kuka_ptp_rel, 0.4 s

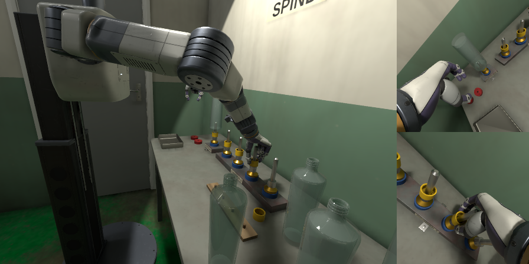R joints 81 28 -115 78 50 -32 60, 653 -106 838, 2 1 -100, 93 36 2, 36, tips 15 19 124, 24 70 126, 6 69 125, -10 43 56, -22 41 51. L joints 85 89 -89 134 58 -62 52, 440 340 1033, 0 0 -100, -100 0 0, 44, tips 16 -17 124, 24 -76 125, 6 -77 125, -10 -40 66, -21 -39 59. Torso joints 748. Base. Camera 304 -748 1166, 15 94 -30, 99 -15 4

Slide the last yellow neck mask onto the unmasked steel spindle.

R: PTP_REL {A1 6.63, A2 2.00, A3 -0.83, A4 5.31, A5 5.53, A6 -2.98, A7 -1.89}
R: GRIP(61.0)
R: SET_thumb({thumb_x 0.0, thumb_y -8.0, thumb_z 0.1})
R: SET_index({index_x 0.3, index_y 12.6, index_z 0.1})
R: SET_middle({middle_x 0.0, middle_y 13.7, middle_z 0.1})
R: SET_ring({ring_x 0.1, ring_y -2.4, ring_z 6.4})
R: SET_little({little_x 0.6, little_y -2.2, little_z 5.2})
L: PTP_REL {A1 -0.22, A2 -0.03, A3 -0.21, A4 0.00, A5 -0.41, A6 0.24, A7 0.22}
SET_torso({t1 2.1})
